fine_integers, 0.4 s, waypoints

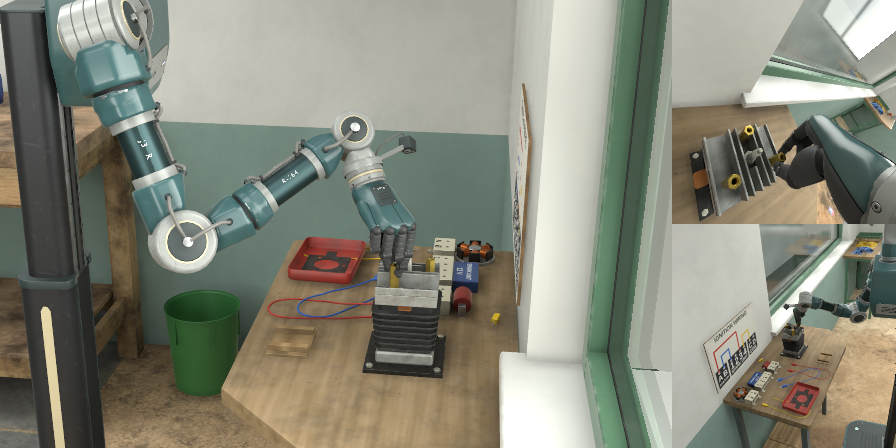R 513 -170 180, 0 1 -100, 57 -82 0, 2, tips 14 34 124, 16 58 125, 7 45 62, -10 43 56, -22 42 51. Base. Camera 475 -1678 829, -3 93 -36, 100 4 0
51342,-17024,18043,-29932,-9349,-66,213,1431,3444,12373,1576,5794,12544,679,4522,6226,-1041,4329,5564,-2194,4222,5059,0,0,0

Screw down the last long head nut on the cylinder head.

51307,-16871,18152,-29660,-10250,-11,43,1480,3838,12277,1626,5293,12394,676,4520,6211,-1020,4284,5581,-2155,4217,5055,17,14,13
